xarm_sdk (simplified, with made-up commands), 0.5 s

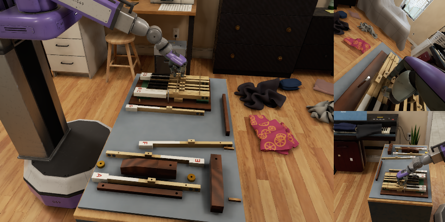R 629 67 76, 0 0 -100, 100 0 0, 3, tips 15 31 121, 15 64 122, 7 33 70, -8 28 64, -17 31 57. Base. Camera 697 -987 663, -9 79 -61, 99 12 0
arm.set_servo_cartesian([629.1, 66.5, 75.5, 180.0, -0.1, 90.1])
arm.set_gripper_position(23)
arm.move_thumb(15.4, 30.8, 121.5)
arm.move_index(15.4, 64.0, 122.4)
arm.move_middle(7.1, 32.6, 69.8)
arm.move_ring(-7.7, 28.5, 64.3)
arm.move_little(-17.0, 30.9, 56.5)
base.move(0.0, 0.0, 0.0)

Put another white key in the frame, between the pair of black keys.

arm.set_servo_cartesian([628.3, 66.0, 70.9, 180.0, -0.1, 90.1])
arm.set_gripper_position(0)
arm.move_thumb(16.6, 45.9, 115.5)
arm.move_index(17.4, 49.0, 118.4)
arm.move_middle(7.1, 32.7, 69.5)
arm.move_ring(-7.9, 28.5, 63.0)
arm.move_little(-15.8, 31.1, 57.0)
base.move(0.0, 0.1, 0.0)
